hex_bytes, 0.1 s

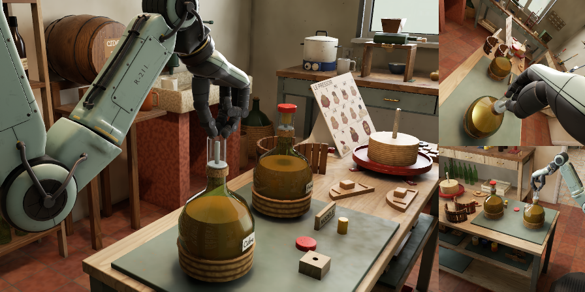R -2 238 821, 0 100 0, 71 0 70, 3, tips 20 47 146, 30 69 148, 8 69 148, -14 49 78. Base. Camera 559, 0 31 95, 100 -1 0

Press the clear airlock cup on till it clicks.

8027F6845800800800DE3800800800800800800800800800800800800800800800
